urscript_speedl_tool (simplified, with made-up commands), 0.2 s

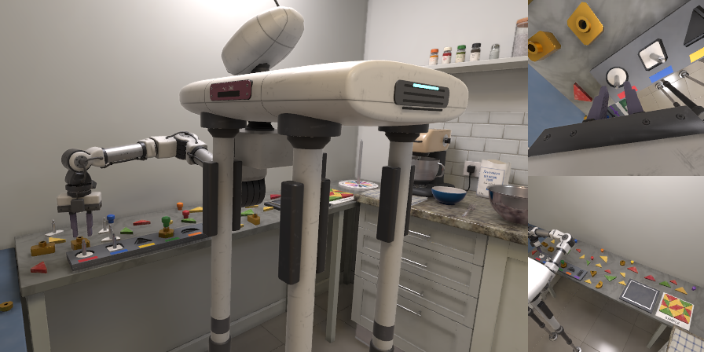R -550 368 938, 0 100 0, 95 1 32, 28. Base. Camera 1320, 0 19 98, 100 -2 0

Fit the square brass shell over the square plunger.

speedl(in_tool([0.132, -0.041, -0.025, 0.00, 0.00, 0.04]), a=5)
rq_move(169)
set_base([0.000, 0.000, 0.00])
